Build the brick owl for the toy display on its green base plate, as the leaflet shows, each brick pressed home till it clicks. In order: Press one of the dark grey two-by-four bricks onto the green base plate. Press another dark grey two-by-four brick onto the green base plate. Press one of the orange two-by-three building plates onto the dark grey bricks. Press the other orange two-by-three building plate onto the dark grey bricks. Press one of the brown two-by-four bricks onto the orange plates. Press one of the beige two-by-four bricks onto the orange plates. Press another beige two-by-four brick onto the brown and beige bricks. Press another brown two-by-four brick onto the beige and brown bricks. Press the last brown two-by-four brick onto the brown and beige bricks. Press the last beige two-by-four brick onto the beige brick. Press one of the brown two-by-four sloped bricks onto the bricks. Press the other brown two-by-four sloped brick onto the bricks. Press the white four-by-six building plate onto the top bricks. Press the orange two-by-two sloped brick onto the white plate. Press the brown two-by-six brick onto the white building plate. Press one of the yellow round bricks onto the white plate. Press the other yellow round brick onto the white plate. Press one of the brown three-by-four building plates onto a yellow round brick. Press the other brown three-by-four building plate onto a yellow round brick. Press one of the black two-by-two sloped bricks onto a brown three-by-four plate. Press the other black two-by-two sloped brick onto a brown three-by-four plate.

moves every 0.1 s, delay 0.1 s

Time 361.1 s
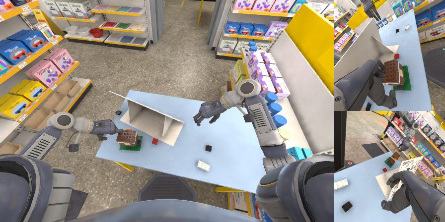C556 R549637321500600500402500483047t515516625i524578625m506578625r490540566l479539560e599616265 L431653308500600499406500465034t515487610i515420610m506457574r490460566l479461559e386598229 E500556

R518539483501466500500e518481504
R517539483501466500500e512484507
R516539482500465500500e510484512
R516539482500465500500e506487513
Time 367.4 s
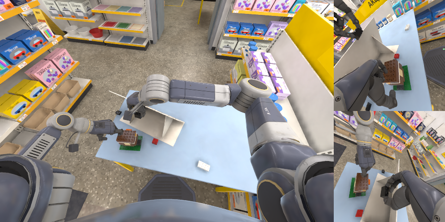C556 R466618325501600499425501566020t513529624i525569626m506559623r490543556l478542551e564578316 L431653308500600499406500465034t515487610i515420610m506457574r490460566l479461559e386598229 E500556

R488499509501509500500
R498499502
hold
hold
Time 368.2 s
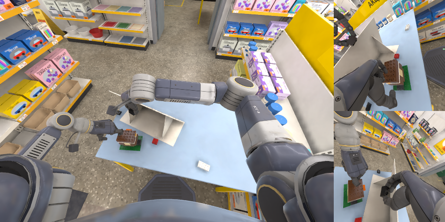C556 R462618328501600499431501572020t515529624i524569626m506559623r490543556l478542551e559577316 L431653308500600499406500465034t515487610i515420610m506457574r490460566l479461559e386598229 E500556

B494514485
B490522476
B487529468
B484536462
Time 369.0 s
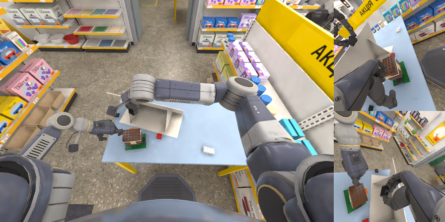C556 R462618328501600500431501572020t516529624i523569626m506559623r490543556l478542551e558578316 L431653308500600499406499465034t515487610i515420610m506457574r490460566l479461559e385598229 E500556

B477559438
B475561436
B475562434
B475563433
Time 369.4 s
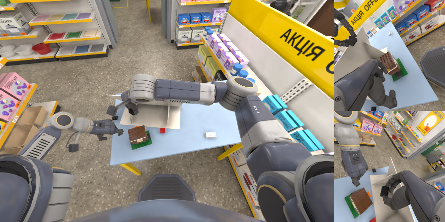C556 R462618328501600500431501572020t516529624i523569626m506559623r490543556l478542551e559578317 L431653308500600499406500465034t515487610i515420610m506457574r490460566l479461559e386598229 E500556

Ri499485496 B476562435
B476560437
B477557439
B478554442
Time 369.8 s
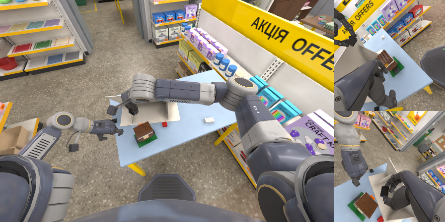C556 R462618328501600499431501572020t516529624i525569626m506559623r490543556l478542551e560578320 L431653308500600499406500465034t515487610i515420610m506457574r490460566l479461559e389598228 E500556

B480549448
B482544453
B484538459
B486532466
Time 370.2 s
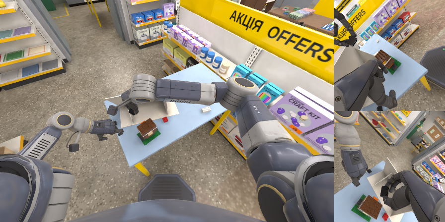C556 R463618328501600500431501572020t516529624i525569626m506559623r490543556l478542551e560578317 L432653308500600499406500465034t515487610i515420610m506457574r490460566l479461559e386598230 E500556

B489525473
B492517481
B495510489
hold
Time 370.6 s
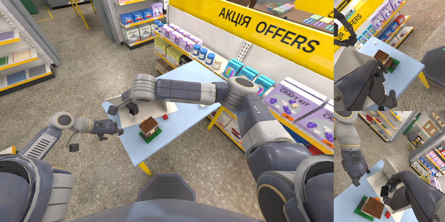C556 R463618328501600500431501572020t516529624i525569626m506559623r490543556l478542551e560578317 L432653308500600499406500465034t515487610i515420610m506457574r490460566l479461559e387598229 E500556

hold
Rt503512497
hold
hold
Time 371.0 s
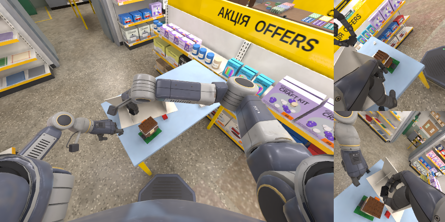C556 R462618328501600499431501572020t516529624i525569626m506559623r490543556l478542551e559578316 L431653308500600499406499466034t515487610i515420610m506457574r490460566l479461559e385598229 E500556

hold
hold
hold
hold
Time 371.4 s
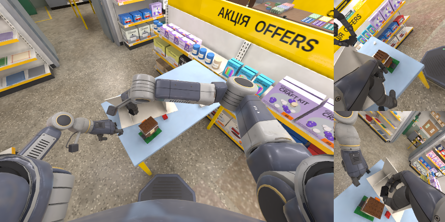C556 R462618328501600500431501572020t516528624i525569626m506559623r490543556l478542551e559577316 L431653308500600499406500465034t515487610i515420610m506457574r490460566l479461559e386598229 E500556

hold
Li500500501
Lt501502504i500496506m500500506
Lt503510511i503487513m499496525
Lt501518513i504479512m499472544
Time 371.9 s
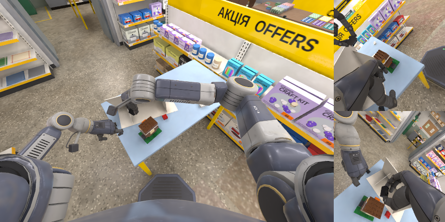C556 R462618328501600499431501572020t516528624i525569626m506559623r490543556l478542551e559578316 L431653308500600499406500465036t516488612i515417615m506457578r490460566l479461559e386598229 E500556

Lt499521509i507484507m500448542
Rt504512497i497485495 Lt499514503m501447524
Lt499508500i504497501m501463507
Li502497499m501482500
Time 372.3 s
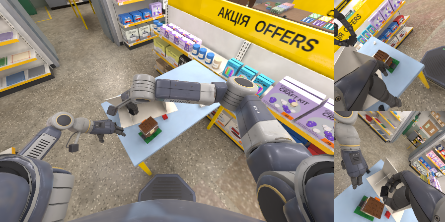C556 R462618328501600499431501572021t516528624i524568626m506559623r490543556l478542551e559578316 L431653308500600499406500465093t516510624i522398625m506405625r490460566l479461559e386598229 E500556

hold
hold
R501510499 L494506509500499500500t500494501i500511501m500507500
R501523498t502515496i498487496 L487513520500497500500t500485501i500517501m500513500
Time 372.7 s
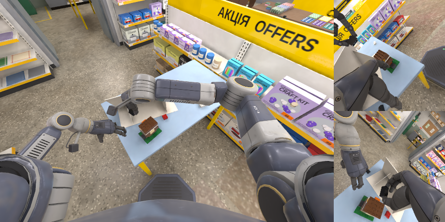C556 R462618328501600500430501572021t517527624i524567625m506559623r490543556l478542551e559579316 L431653308500600499406500465096t515512623i524395624m506394625r490460566l479461559e386598230 E500556

R502534499 L481518530501496500500t500484501i500516501m500512500
R502540499e504520493 L477522537501495500500t499487500i500514500m500512500
R502542498501500501500e503519493 L475524539501495501500t499487500i500512500m500512500
R502540498e502519492 L475524539501495501500t500493500i500505500m500512500
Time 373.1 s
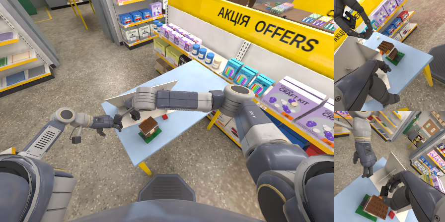C556 R463634327501600499431501572021t517527624i523568625m506559623r490543556l478542551e560587313 L421662323501600499409500459066t515494624i523416625m506410625r490460566l479461559e387602242 E500556

R502533498e501516493 L476523538501495500500t500494500i500504500m500510500
R501523498 L477522536501495500500t500496500m500505500
R501512498t501514496 L481518529501496501500m500503500
L486513521501497501500t500499500m500501500
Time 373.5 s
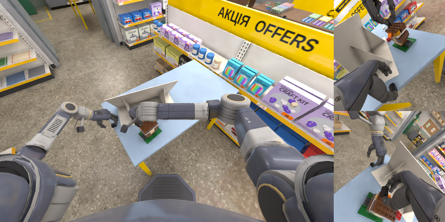C556 R463648327500600500430500572021t517527624i523568625m506559623r490543556l478542551e561593310 L411673340501600499412500453050t515486624i523422625m506421625r490460566l479461559e390603258 E500556

L493506510t501494500i500504500m500504500r500500499l500500499
L498500502t500498500i500501500m500501500r500501500l500500501
Lt500493499i500504500m500504499r500500499l500500499
Lt500501500i500498500m500499500r500500501l500500501
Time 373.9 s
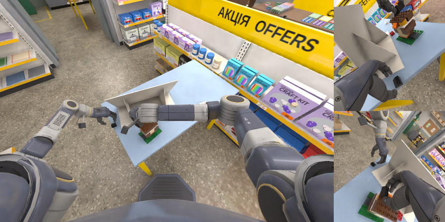C556 R463648327500600500431500572021t515527624i523568625m506559623r490543556l478542551e561593310 L408675344501600500413500451044t515483624i523424625m506424625r490460566l479461559e391603261 E500556

Lt500502500
hold
R502499500
hold
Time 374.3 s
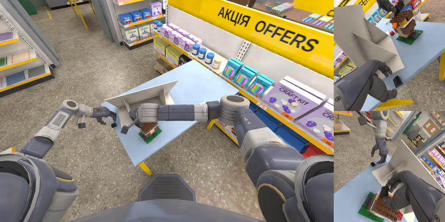C556 R463648327500600500431500572021t515527624i523568625m506559623r490543556l478542551e561593310 L408675344500600500413500451046t515483624i523422625m506423625r490460566l479461560e391603261 E500556

hold
hold
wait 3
R504507501t504523493i498482494m500496498r500500501
R507514504500499500500t505532488i498478492m500492496
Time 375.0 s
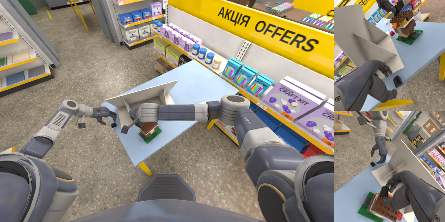C556 R463648327500600500431500572021t515527624i523568625m506559623r490543556l478542551e561593310 L408675344500600500413500451046t515484624i523422625m506423625r490460566l479461560e391603260 E500556

R505515503
R502512499t506532487i496475491m500494498
R501508499t508529488i495473490r500500499
R501505499t508529488i495471489
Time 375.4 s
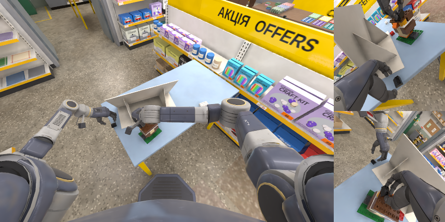C556 R464654328500600500430500571013t513531623i525569626m506551618r490543556l478542551e562595309 L407675344500600500413500451046t515484624i523422625m506423625r490460566l479461560e391603260 E500556

R502504498m500502502
R502504497
R503504498
R503504499t509529488
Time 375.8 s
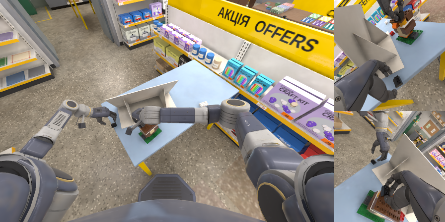C556 R464654329500600501430499571012t513532623i527569626m505549618r490543556l478542551e562596309 L407675344500600500413500451046t515484624i523422625m506423625r490460566l479461560e391603261 E500556

R502504499
R500504499
R501506498
R503508497
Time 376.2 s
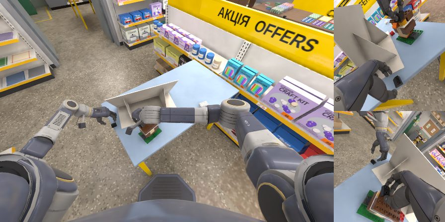C556 R464654329500600501430499571013t514532623i527569626m505549618r490543556l478542551e562596309 L407675344500600500413500451046t515484624i523422625m506423625r490460566l479461560e391603261 E500556

R503510497t509529488i493470488m500500501
R503512497e499501500
R504513498t504532485i496476493e499501500 L501500500
R504515498498501498500
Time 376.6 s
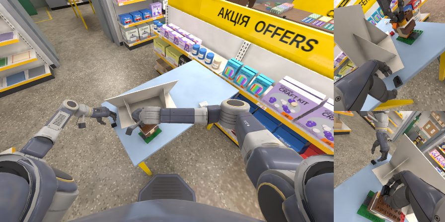C556 R464654329499600501429498571013t517531624i519571626m505547617r490543556l478542551e562596310 L407675344500600500413500451046t515484624i523422625m506423625r490460566l479461560e391603262 E500556

R504515498
hold
hold
hold
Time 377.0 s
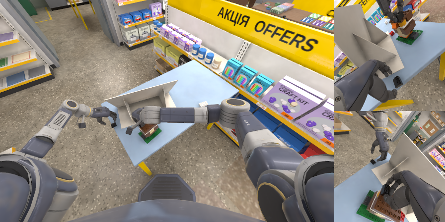C556 R464655330499600501430499572011t516534623i525573626m505548617r490543556l478542551e562596310 L407675344500600500413500451046t515484624i523422625m506423625r490460566l479461560e390603262 E500556

R503511496t501516495i498486497m500501501
R503507496t500499500i500499500m500499500
R503503496499500499500t500498500i500501500m500501500
R504499496t500497500i500502500m500503501
R503495497t500497500i499503500m500505501
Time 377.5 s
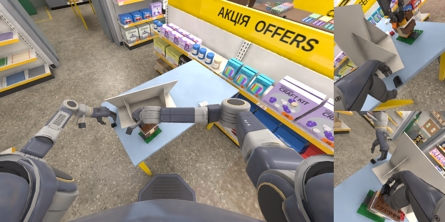C556 R465655329500600500430500572014t516532623i526575627m505548617r490543556l478542551e563596309 L408675344500600500413500451046t515484624i523422625m506423625r490460566l479461560e391603261 E500556

R502493497t500491501i499505499m500515504r500499502l500499501
R502492498t499486501i499507499m501521506r500497503l501497503
R501491499t499488501i499503499m501520506r500498506l500499504
R500490500i499498500m501513504r500499504l501499503
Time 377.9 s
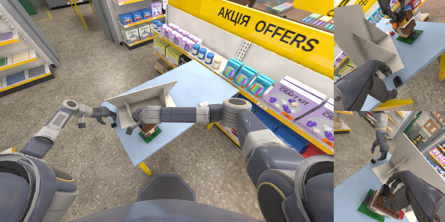C556 R466652328500600500430500572038t516521624i525581626m506567622r490541558l478540553e563595309 L407675344500600500413500451046t515484624i523422625m506423625r490460566l479461560e391603261 E500556

R499490500m500507502r500500503l501500506
R500492500i500497500r500500502
R500495500t500499500m500502500r500500502
Rr500500502
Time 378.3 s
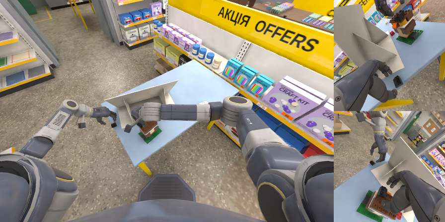C556 R465648328500600500430500572045t515517624i524578626m506576625r490540563l479539559e563593310 L408675344500600500413500451046t515484624i523422625m506423625r490460566l479461560e391603261 E500556

R501499499r500500502
Rr500500502
Rr500500502
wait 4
R506499499t500508500i500491499m500492500
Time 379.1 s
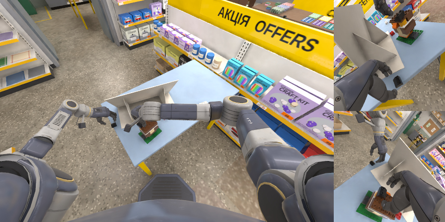C556 R465648329500600500430500572046t515516624i524578626m506577625r490540566l479540559e563593310 L408675344500600500413500451046t515484624i523422625m506423625r490460566l479461560e391603261 E500556

R511499500t500511500i500487499m500488500e509497500
R513500500t500511500i500488500m500488500
R513500500t500510500i500491500
R513499500t500507500i500496500m500495500
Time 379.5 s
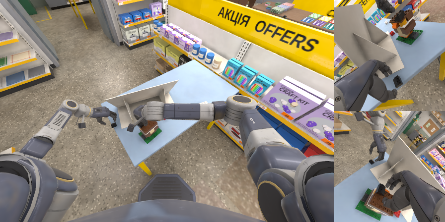C556 R469648329500600500430500572023t515527624i524565625m506565625r490540566l479540559e568593309 L408675344500600500413500451046t515484624i523422625m506423625r490460566l479461560e391603261 E500556

R513499501500499500500t500502500i500497500
R513500501t500502500
R513500500t500504499i499497499m500498499r500500499
R513500500t500501500i500499500m500499500r500501500
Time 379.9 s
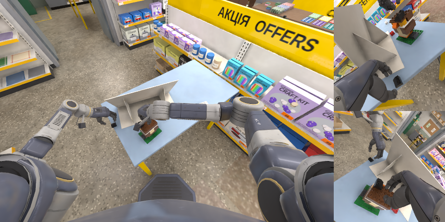C556 R474648330500600500430500571015t515532624i524561625m506562625r490540566l479540559e573593308 L408675344500600500413500451046t515484624i523422625m506423625r490460566l479461560e391603261 E500556

R512500500t500504499i499497499m500497499r500500499
R510502500t500499501i500501501m500500501r500500501
R509506500t500503500i500499500m500498500r500500499e507499498
R506509499t500498501i500501501m500501501r500500501
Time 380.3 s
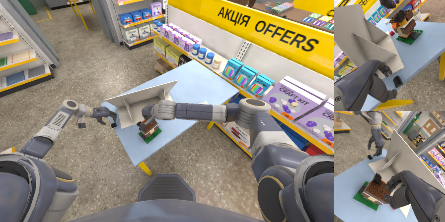C556 R479649330500600500430500571010t515535624i523559625m506560625r490540566l479540559e577593307 L407675344500600500413500451046t515484624i523422625m506423625r490460566l479461560e391603261 E500556

R503511499m500501500
R501512499i500501500
R500511499
R500508499
